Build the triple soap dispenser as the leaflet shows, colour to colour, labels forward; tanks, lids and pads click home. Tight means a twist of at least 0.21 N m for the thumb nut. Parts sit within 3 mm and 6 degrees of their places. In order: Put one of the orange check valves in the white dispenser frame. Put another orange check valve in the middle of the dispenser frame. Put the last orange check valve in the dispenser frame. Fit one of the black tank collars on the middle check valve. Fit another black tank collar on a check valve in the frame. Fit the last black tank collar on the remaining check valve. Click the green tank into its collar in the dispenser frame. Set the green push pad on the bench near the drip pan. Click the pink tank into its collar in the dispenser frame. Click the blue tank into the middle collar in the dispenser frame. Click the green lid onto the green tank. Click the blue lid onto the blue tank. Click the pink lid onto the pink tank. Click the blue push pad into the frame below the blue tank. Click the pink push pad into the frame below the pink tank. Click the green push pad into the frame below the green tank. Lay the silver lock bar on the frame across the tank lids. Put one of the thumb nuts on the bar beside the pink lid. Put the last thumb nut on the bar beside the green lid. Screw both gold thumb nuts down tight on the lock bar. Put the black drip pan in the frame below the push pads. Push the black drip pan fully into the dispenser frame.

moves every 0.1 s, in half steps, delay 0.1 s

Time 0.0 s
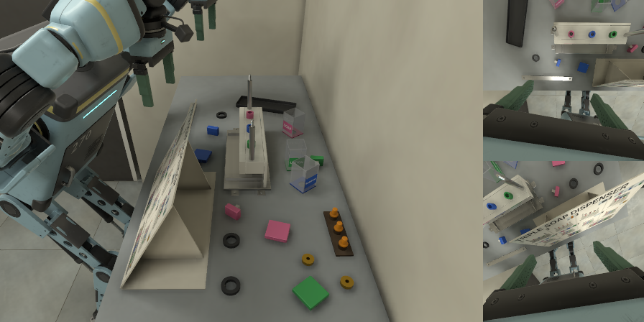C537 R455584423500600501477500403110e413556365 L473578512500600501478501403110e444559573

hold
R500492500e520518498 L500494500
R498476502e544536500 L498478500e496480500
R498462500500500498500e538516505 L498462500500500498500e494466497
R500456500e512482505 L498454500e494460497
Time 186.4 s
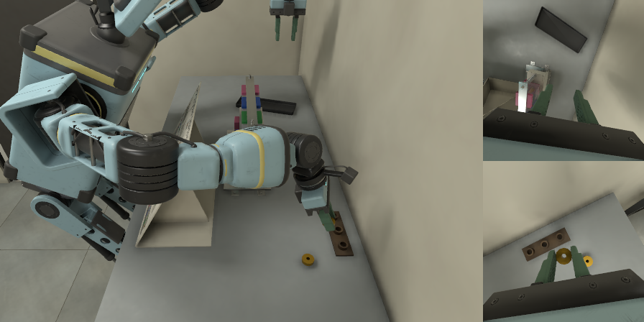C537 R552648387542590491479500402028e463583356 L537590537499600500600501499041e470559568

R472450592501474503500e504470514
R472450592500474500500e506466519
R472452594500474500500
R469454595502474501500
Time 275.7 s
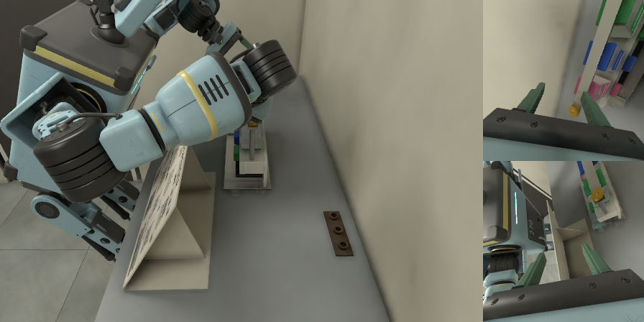C537 R489591409458571557587550501070e444570345 L506599501574568499432574501070e464557578

hold
hold
hold
hold
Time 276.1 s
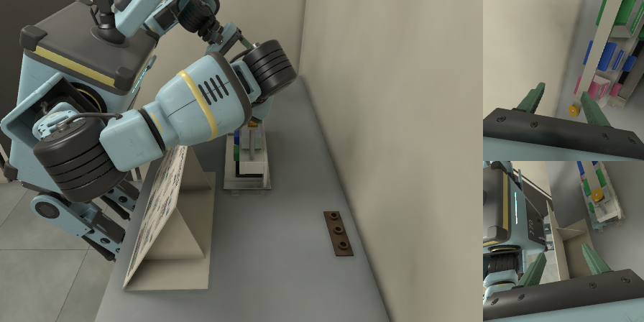C537 R489591409459571557587550501070e444570345 L506599501573568499432573501070e464557578

hold
hold
hold
hold
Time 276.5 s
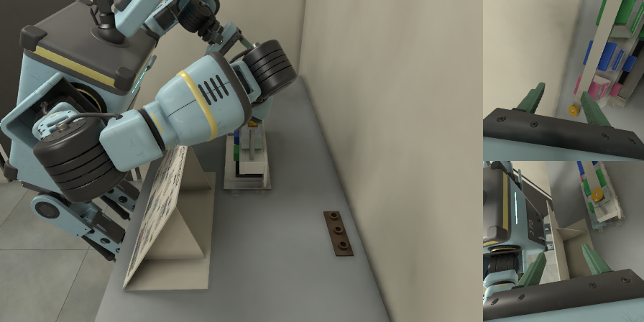C537 R489591409459571557587550501070e444570345 L506599501573568499432573501070e464557578

done
